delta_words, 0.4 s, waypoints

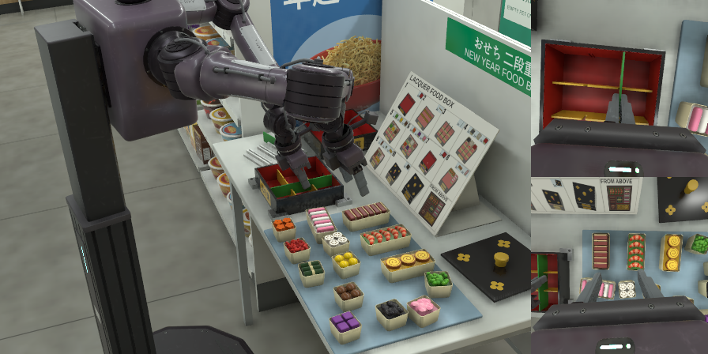R 161 806 1355, 29 95 13, 41 0 -91, 63. L 49 932 1585, 28 95 10, 32 1 -95, 2. Base. Camera 980, -3 50 87, 100 6 0

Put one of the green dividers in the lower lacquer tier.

R right 0 tipaway 0 L down 5 away 1 close 2 B500500500
